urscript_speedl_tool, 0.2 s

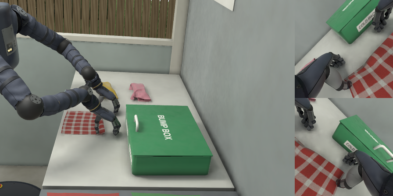R -128 816 1487, -1 100 0, 97 1 22, 63, tips 15 8 124, 21 86 125, 4 86 125, -12 86 122, -27 88 109. L -146 816 1695, -1 100 0, -100 -1 5, 61, tips 15 -9 124, 21 -85 125, 4 -85 125, -12 -86 122, -27 -88 109. Base. Camera 832, 3 39 92, 100 -8 0

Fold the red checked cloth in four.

speedl(in_tool([0.001, 0.015, 0.004, 0.00, 0.00, 0.00]), a=5) # right
rq_move(93) # right
set_thumb([0.005, 0.004, 0.005]) # right
set_index([0.000, 0.000, 0.000]) # right
set_middle([0.000, 0.000, 0.000]) # right
set_ring([0.000, 0.000, 0.000]) # right
set_little([0.000, 0.000, 0.000]) # right
speedl(in_tool([0.001, -0.010, 0.000, 0.00, 0.00, 0.00]), a=5) # left
rq_move(97) # left
set_thumb([0.005, 0.000, 0.000]) # left
set_index([0.000, 0.000, 0.000]) # left
set_middle([0.000, 0.000, 0.000]) # left
set_ring([0.000, 0.000, 0.000]) # left
set_little([0.000, 0.000, 0.000]) # left
set_base([0.000, 0.000, 0.00])
